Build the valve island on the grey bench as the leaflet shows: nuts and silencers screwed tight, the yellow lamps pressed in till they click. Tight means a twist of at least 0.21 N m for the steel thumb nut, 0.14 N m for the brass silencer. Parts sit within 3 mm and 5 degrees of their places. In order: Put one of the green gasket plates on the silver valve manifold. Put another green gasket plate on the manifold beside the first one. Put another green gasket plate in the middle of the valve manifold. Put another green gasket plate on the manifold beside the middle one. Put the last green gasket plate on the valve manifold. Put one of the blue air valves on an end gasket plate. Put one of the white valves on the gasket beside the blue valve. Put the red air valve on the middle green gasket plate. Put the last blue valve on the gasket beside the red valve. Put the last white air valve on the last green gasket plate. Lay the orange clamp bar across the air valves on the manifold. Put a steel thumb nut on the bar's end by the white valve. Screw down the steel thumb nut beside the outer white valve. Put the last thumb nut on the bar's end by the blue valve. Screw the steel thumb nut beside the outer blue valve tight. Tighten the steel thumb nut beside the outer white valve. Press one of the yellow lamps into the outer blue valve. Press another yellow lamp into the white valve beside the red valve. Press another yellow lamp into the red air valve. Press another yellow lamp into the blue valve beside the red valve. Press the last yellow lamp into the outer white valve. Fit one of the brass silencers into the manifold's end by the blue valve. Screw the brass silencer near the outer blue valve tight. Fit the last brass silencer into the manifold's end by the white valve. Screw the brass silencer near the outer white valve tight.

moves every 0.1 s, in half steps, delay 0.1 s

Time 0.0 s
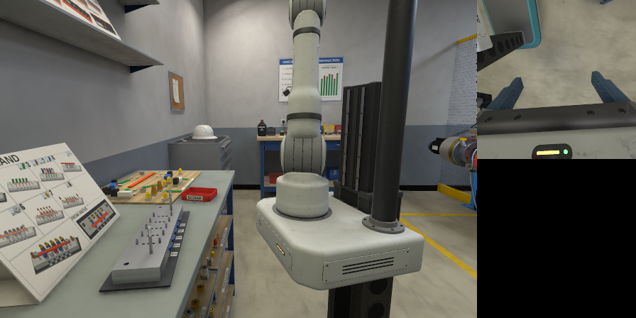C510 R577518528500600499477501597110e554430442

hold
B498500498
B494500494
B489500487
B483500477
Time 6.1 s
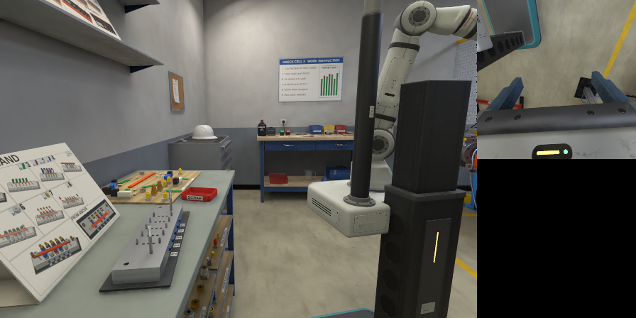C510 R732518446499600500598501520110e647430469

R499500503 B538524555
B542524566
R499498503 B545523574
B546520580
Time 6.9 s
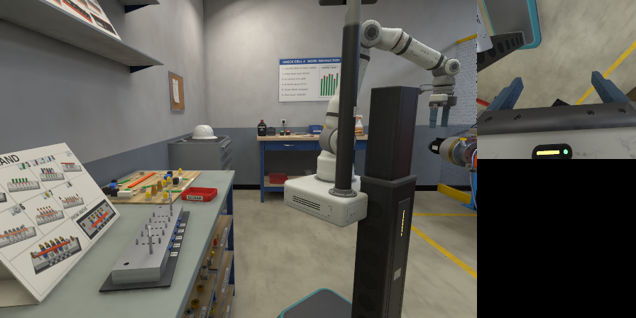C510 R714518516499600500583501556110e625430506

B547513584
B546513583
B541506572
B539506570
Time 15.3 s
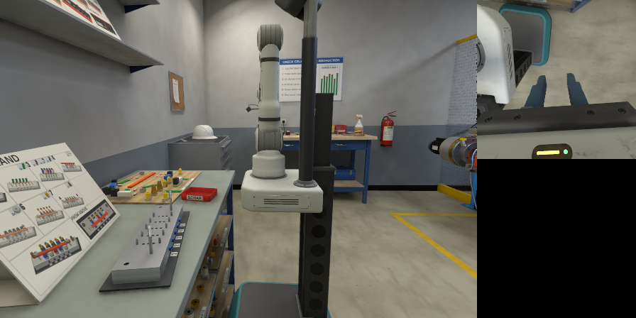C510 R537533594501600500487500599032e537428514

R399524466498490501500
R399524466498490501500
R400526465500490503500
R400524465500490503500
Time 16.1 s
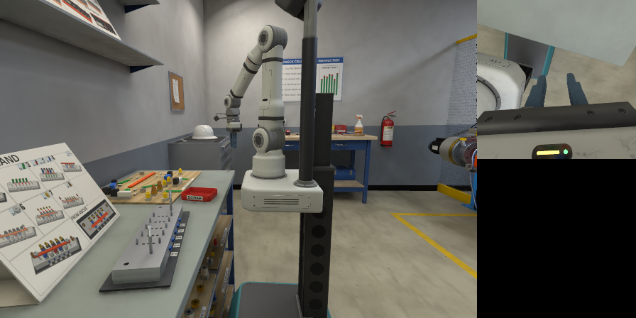C510 R494544579502600500471500596032e540428520

R397524468500490503500
R399524466497490503500
R399524466497490503500
R397524468500488503500
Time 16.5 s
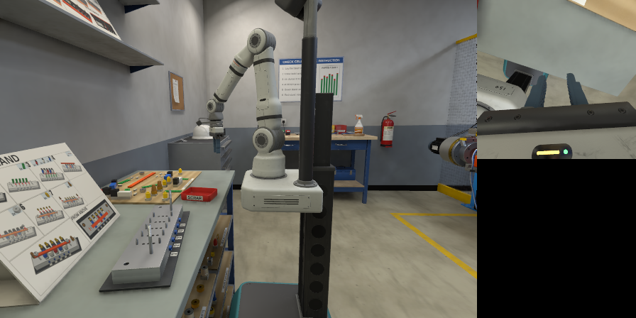C510 R472550571501600500463501593032e530428530

R397524468500488503500
R397526468498490501500
R397526468498490501500
R397526465498490501500
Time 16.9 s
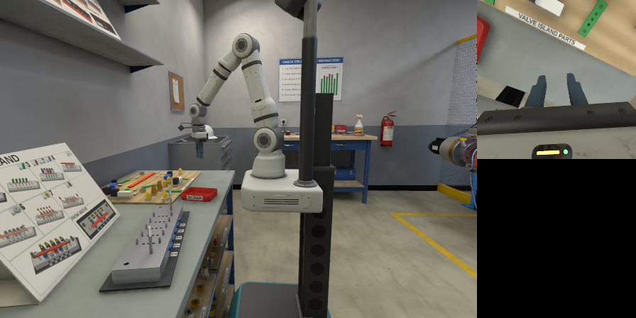C510 R451555564501600500456500590032e514431535

R397524465498490501500
R396524466500488503500
R394526468500488503500
R397526468500490500500
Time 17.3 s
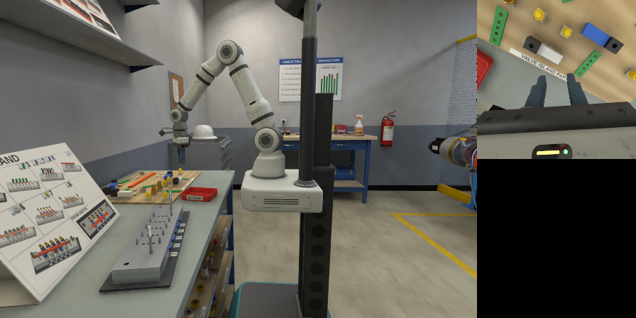C510 R429561556500600500449500586032e497437537

R397526468500490500500
R397526468500490503500
R403524468500490503500
R410522470498490501500
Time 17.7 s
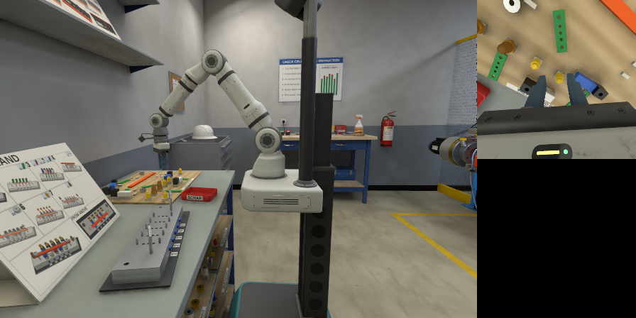C510 R410566550501600500443500582032e480446536

R432516477498492501500
R456510486
R478504493
R493502498500498500500
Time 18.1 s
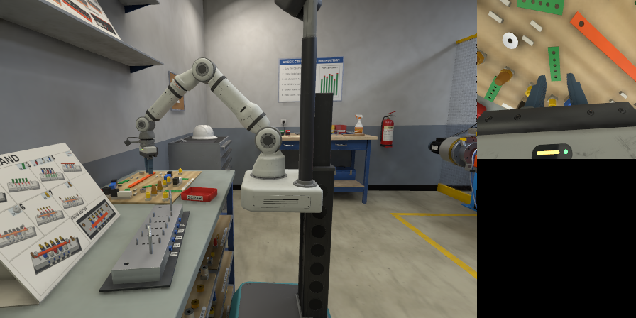C510 R396569544500600500439500579032e470454534

hold
hold
hold
hold
R502526499500502500500
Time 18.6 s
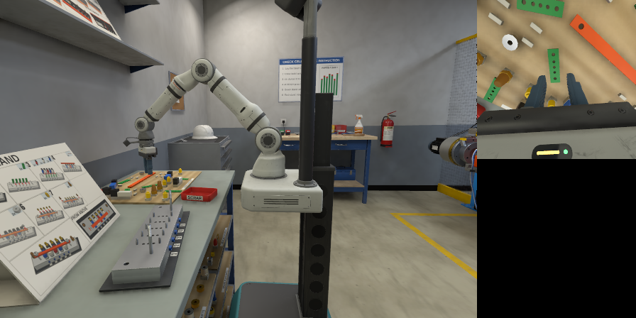C510 R395570544500600500438500578032e469455534

R505554496500504500500
R505568496500504500500
R503562497500504500500
R503544497
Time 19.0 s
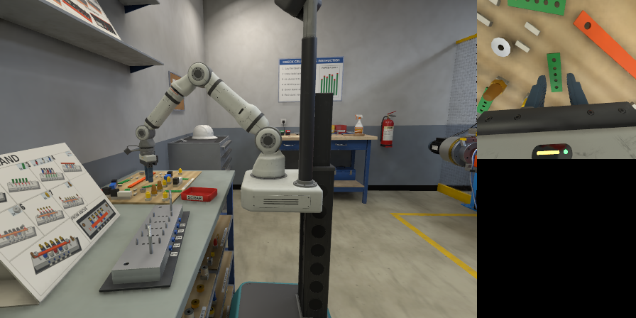C510 R395581543500600500440500580032e465459534

R502526499
R500512500
hold
hold
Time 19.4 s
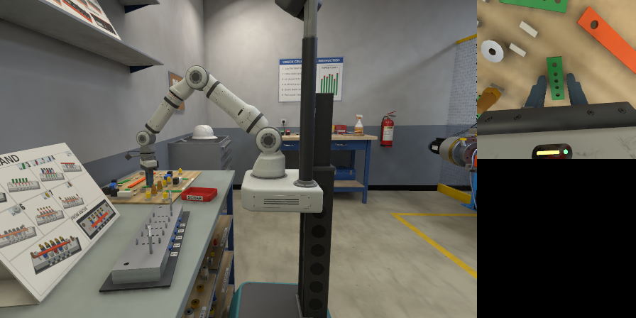C510 R395585543500600500441500580032e462462535

R500504500500500500477
hold
hold
hold
hold
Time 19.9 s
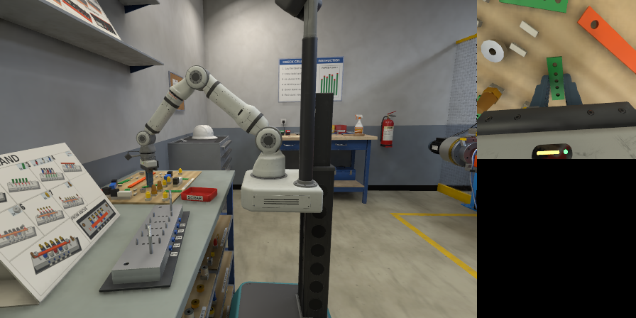C510 R395585543500600500441500580021e463462535

R500494500
R500484500
R500470500
R501462502
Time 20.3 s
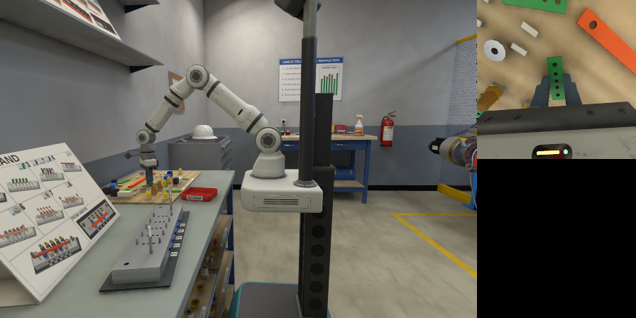C510 R395583543500600500441500580021e463461535

R501464502
R500470500
R500482500
hold
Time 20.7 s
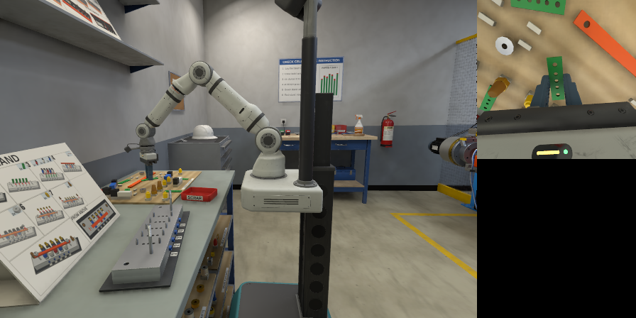C510 R396576543500600500441500580021e467457534

hold
hold
R507482481500502500500
R514466458500504500500
R526468429500506500500
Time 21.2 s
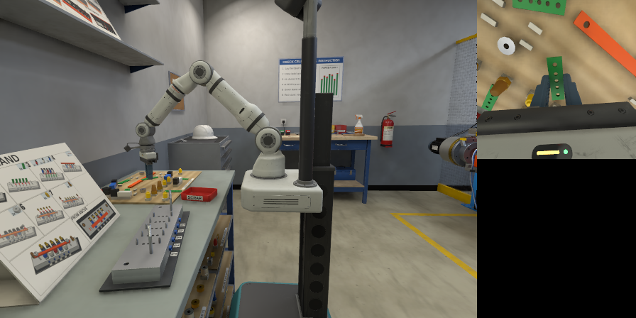C510 R396575542500600500441500581021e468456533

R534482409500510500500
R535492397500510500500
R537494396499510498500
R535494397497510500500
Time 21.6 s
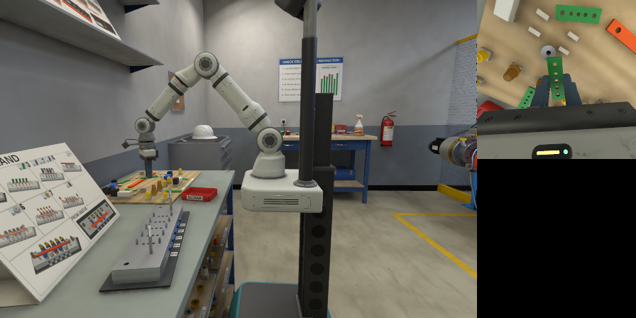C510 R401570527500600501446499584021e474450524

R535494397497510500500
R535494397500512500500
R537496396500512500500
R537496396499510498500
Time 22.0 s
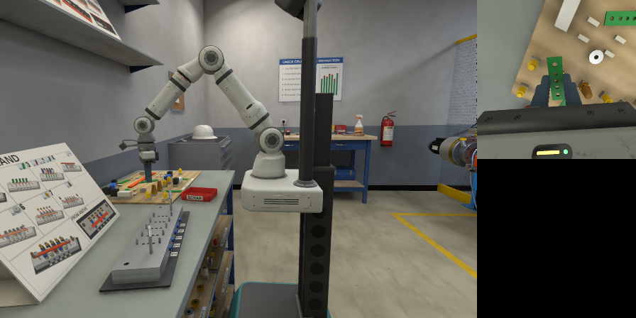C510 R410569501500600501453499588021e479447514

R536494399499510498500
R536494399497510500500
R535494397497510500500
R535494397499510498500
